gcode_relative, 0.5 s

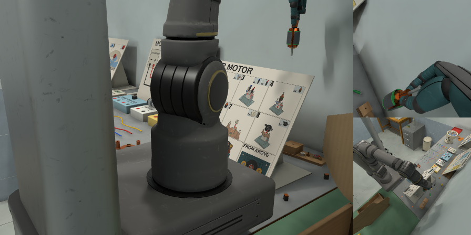R 497 125 384, 1 1 -100, 93 38 1, 2, tips 14 29 104, 14 51 105, 5 37 53. Base. Camera -267 -418 411, 56 77 -30, 81 -59 -1

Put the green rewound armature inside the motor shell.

G91 G1 X-25.3 Y-3.2 Z0.0 A0.3 B-0.3 C-18.1 S0.0
